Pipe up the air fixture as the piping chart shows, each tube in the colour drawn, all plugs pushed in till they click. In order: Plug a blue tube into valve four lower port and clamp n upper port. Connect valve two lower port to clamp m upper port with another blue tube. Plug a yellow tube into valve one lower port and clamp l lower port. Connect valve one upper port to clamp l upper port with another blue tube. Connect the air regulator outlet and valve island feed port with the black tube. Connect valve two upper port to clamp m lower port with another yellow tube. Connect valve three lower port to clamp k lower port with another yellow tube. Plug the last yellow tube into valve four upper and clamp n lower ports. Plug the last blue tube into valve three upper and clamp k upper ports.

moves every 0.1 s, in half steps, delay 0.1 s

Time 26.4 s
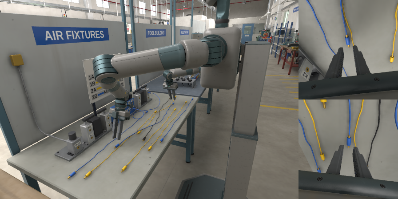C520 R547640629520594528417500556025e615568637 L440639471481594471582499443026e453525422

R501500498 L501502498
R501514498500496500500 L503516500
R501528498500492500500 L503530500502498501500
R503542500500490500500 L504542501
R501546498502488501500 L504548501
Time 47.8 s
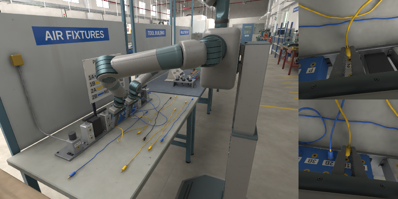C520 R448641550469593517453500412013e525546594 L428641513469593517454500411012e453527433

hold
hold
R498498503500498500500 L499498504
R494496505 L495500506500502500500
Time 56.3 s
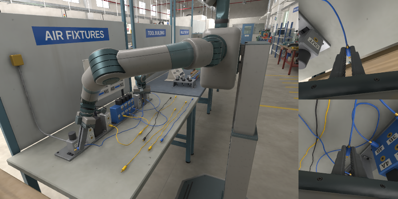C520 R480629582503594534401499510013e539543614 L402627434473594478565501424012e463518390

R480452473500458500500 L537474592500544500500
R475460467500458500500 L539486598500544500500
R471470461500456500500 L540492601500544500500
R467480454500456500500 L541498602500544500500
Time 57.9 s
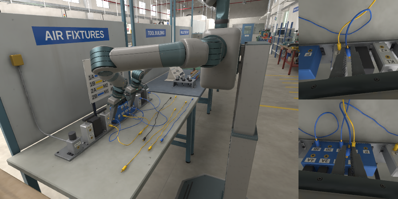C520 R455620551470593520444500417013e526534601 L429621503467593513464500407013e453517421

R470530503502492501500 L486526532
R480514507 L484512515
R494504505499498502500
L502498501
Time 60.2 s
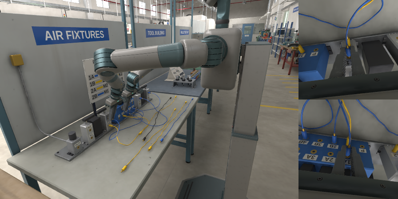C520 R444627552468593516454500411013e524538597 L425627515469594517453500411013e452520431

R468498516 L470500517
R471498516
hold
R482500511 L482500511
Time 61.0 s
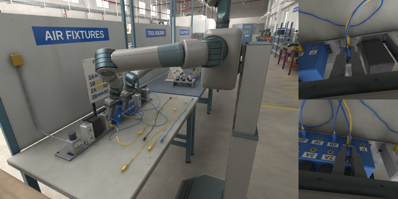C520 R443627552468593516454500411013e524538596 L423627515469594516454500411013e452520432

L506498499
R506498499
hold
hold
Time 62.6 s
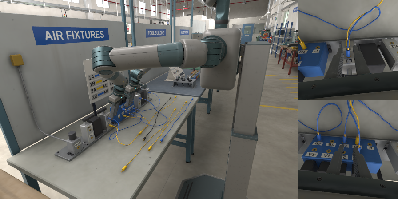C520 R453619559469593520445500416026e528533604 L431621511467593513465501406025e452517428

R589504608500536500500 L555498476498458499500e499506519
R591504606498536499500 L555500476498458499500
R591504606500536497500 L556502474498458499500
R591500606500536497500 L555500473500458500500
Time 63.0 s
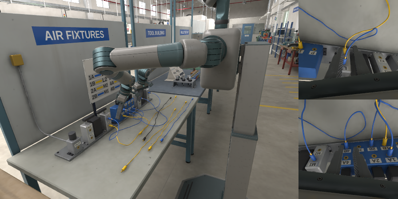C520 R467620575473593524431499428026e540533619 L439621508465594505487501401025e452518429

R589500605501536498500 L555502473500458500500
R589500605501536498500 L555504473498458499500
R589500605501536498500 L556504474498458499500
R591500606500536500500 L555504473498458499500
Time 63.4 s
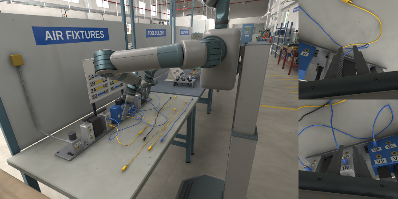C520 R485620596481593530415499447026e555533631 L449622502465594495516501401025e452521431

R590498604498536499500e592490550 L555504473500458500500
R590498604498536499500e591488545 L555504473500458500500
R590498604501536498500e588484540 L556504474500458500500
R590500604501536498500 L555508473498458499500
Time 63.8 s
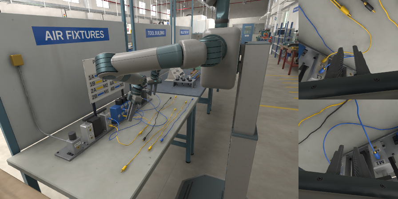C520 R500621615488594532406499467026e572531640 L459622498468594487541501409025e452524434

R587498604501534498500 L552510474498458499500
R587502604500534500500 L551516475498458499500
R589508602500536500500 L548522476500458500500
R588520600500536500500 L544528478500458500500
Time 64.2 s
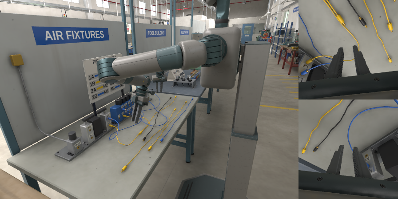C520 R514621631494594534401499485026e589529646 L467624494472594479561500421025e453529436

R585530597501536498500 L541532478500458500500
R583542596501536498500 L537538480500458500500
R580550594501536498500 L536540482500458500500
R576556588500536500500e540510502 L536542482500460500500
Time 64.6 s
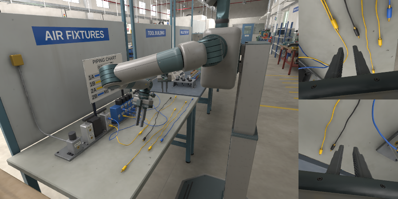C520 R531627651503594534401500510026e603530649 L475631490480594472581500442025e454536437

R573556583500534500500 L533540482500462500500
R564548572500528500500 L529534484501468498500
R550536554500520500500 L522526487501474498500
R532522534500514500500 L514516491500484500500
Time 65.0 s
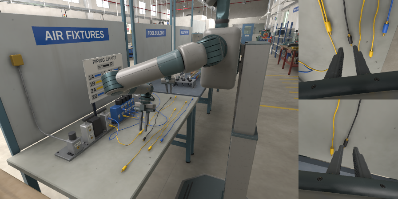C520 R544637666510594532404500529026e611532649 L480638488487594468592500461025e456544437

R517510515 L506508495500492500500
hold
R501498498
hold
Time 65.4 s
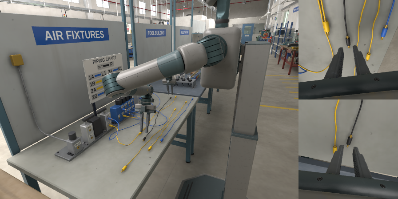C520 R547640669512594532406500534026e613533649 L481640487489594467594500466025e456546436

L502498497
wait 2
R499496494
hold
R499496494
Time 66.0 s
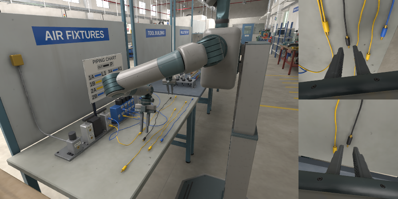C520 R547640669512594532406500534026e613533649 L482640487489594468594500466025e456546436

hold
hold
hold
R500514497500504500500 L501514498
R500530497503508500500 L502532497
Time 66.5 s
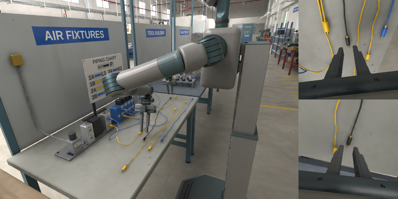C520 R546640669512594532406500534026e612533649 L482640487489594468594500466025e456546436

R500544497503512500500 L502546497502502501500
R500548497502514501500 L502550497
R500544497500514500500 L501544498
R502536497500512500500 L502538497500502500500
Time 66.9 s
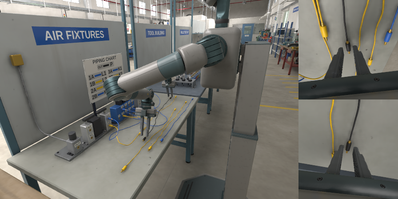C520 R546648669514594532409500541026e609537648 L482648487488594468594500466025e458550437

R500520497 L502524497
hold
hold
R500498497502500501474 L501498498502500501474
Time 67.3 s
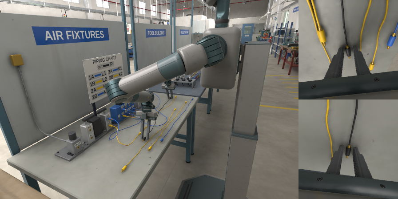C520 R546652669516594531410500544026e606540647 L482652487488594468594500465025e459553437

hold
R501498498500500500500
hold
hold
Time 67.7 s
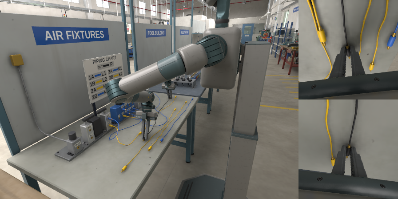C520 R546652669516594531410500544013e606540647 L482652487487594468594501465013e459553437

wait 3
L499498494
Le498492503
hold
hold
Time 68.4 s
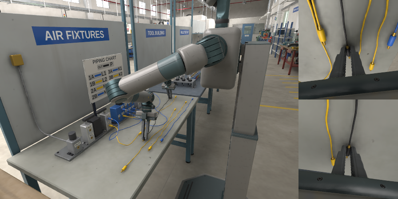C520 R546652669516594531410500544013e606540647 L482652486487594468594501465013e459553437

L501500498
hold
R502494497 L501496498
R499474492 L502482501
R491452481500496500500 L500464503500502500500
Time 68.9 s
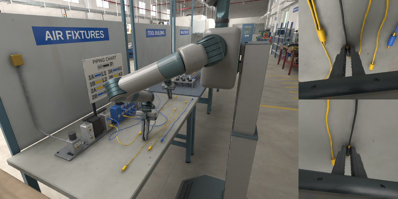C520 R546651669516594531410500544013e606540647 L482651486487594468594501465013e459552438

R475430459500488500500 L490448500500510500500
R460418436500478500500 L477440491500520500500
R448412419500470500500 L466440482500528500500
R444412411501466498500e470468503 L456440475500534500500
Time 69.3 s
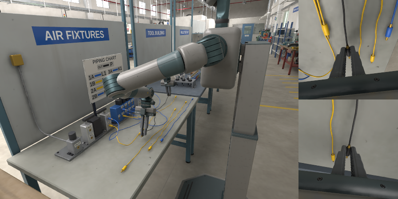C520 R542642663513594532408500539013e607536648 L480644487486594469592501460013e457547436

R440414409501464498500e462468502 L453442473500536500500
R439418408500464500500 L453444473499536502500
R437426404500464500500 L451448472499536502500
R433438399500464500500 L449452472499538502500
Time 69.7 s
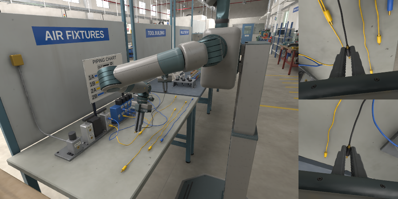C520 R530625646505594535401500515013e602530649 L471633482478594474579501439013e454537429

R429452391500464500500 L445458470500538500500
R427468387500464500500 L443466470499536502500
R424482384502464501500e399500473 L439474468499536502500
R423490386502464501500e396506466 L438480467499536502500
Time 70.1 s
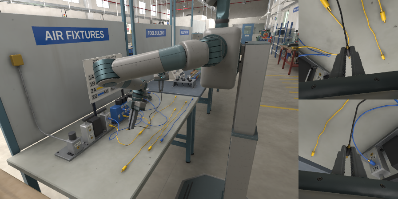C520 R517617627497594535400500493013e590529647 L461626477472594479563501422013e454529420

R424496384500464500500e395510460 L434484464500536500500
R425498383500464500500e396510456 L433488463500536500500
R425500383500464500500 L432490465502538501500
R424498384499464502500 L433492463500538503500e518474441
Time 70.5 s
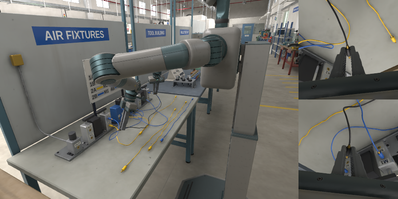C520 R503617607489593535404500471013e572530640 L449623472468594485544501410012e456523408

R424498384499464502500 L433492463500538503500
R424498384499464502500 L433492463499536502500
R424498384502464501500 L433490466499536502500
R424498384502464501500 L433490466499536502500
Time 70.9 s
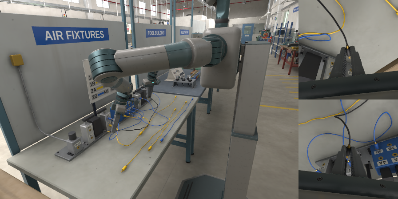C520 R490617589483593532412500453013e554531630 L438623466465593492525501403012e460518397

R424498384500464503500 L433492466502538501500
R424500384499464502500 L435496467502538501500e524498453
R427502384499464502500e451506452 L435502467500536503500e524510458
R427502384499464502500e428506415 L437508468499536502500e522512467
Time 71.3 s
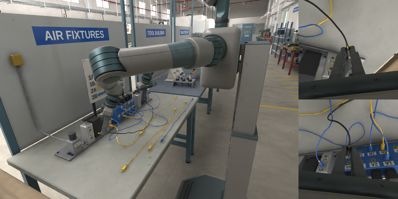C520 R476617568476593528424500435013e539532617 L426622460464593500502501400012e464516387

R425504385502464501500 L439514468499536502500e513510479
R423508386502464501500 L441520469499538502500
R425514390500466503500 L441526469500538503500
R429526401499468502500 L443532470500536503500e506524492
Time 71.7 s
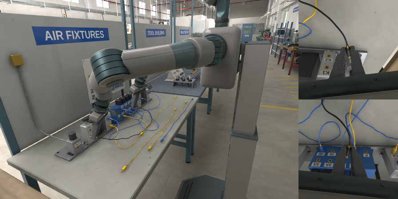C520 R460618545470593522443501418013e526533602 L413625454465593509477500403012e467517382

R439550435499476502500 L442540475500534503500e500532503
R447574474499486502500 L445548480499530502500
R458592504 L453556493500522503500
R464596518 L465560504
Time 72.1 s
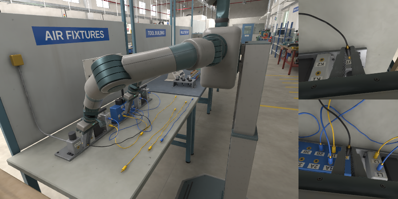C520 R449628534468593517454501411013e520538588 L402633449467593516458501409012e467522382

R469574522 L473546513
R472548521 L478526513
R481520516 L486508509
hold
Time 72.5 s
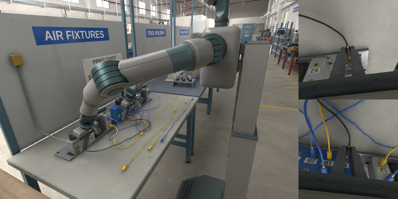C520 R443640537467593517454500411013e520546584 L397641451467593517455500411012e465527388

L500496503500500500500
hold
hold
hold
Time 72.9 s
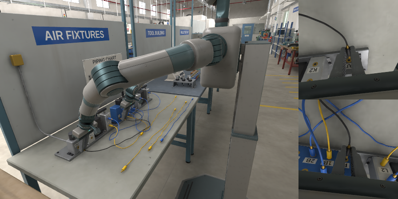C520 R442641538467593517454500411013e520546583 L396641451467593517455501411012e464527389

hold
R503498502 L504496501
R505498504 L506496502
hold
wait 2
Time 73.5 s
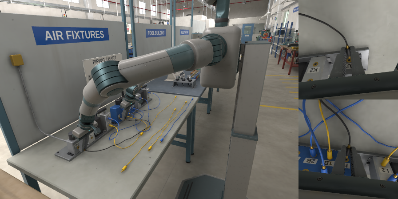C520 R442641538467593517454500411013e520547583 L396641451467593517455500411012e464527389

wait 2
R498498503 L499496504
R491498506 L496496509500502500500
R488498506 L492496511
R487498508 L487496511
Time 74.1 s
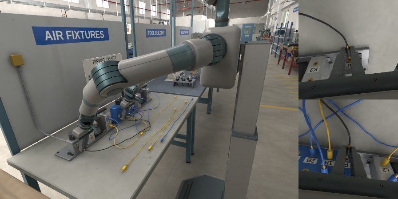C520 R441641539467593517454500411013e520547583 L396641452467593517455501411012e464527389

R482498511 L483496513
R477498515 L475496514
R470500517 L469498519
R467500518 L466498520
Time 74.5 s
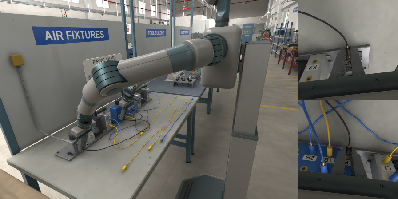C520 R439641540467593517454500411013e520547582 L393641453468593517454501411013e462528392

R468498516502498504500 L469498519
R471498516 L470498517
hold
R482498511 L482498511
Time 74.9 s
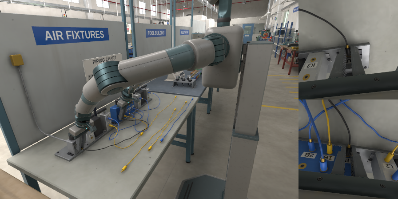C520 R437641541469594516454501411013e519547579 L392641454470594516454500411013e461529396

R492498504 L494498505
R504498498 L506498499
R507498498 L508498499
hold
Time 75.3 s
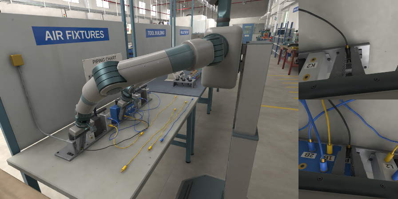C520 R437641541468593517454500411013e519547580 L392641454469594516454500411012e461528395

R506498499
hold
hold
R506498499500500500510 L503498502502500501510
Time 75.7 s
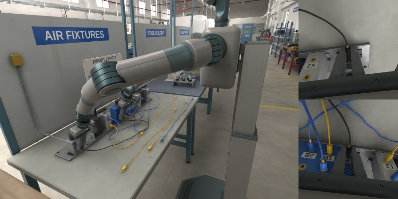C520 R437641541467593517455500411013e519546582 L392641454468593517454500411012e462528393

hold
hold
L504496501
R507486500 L507488498e495494504
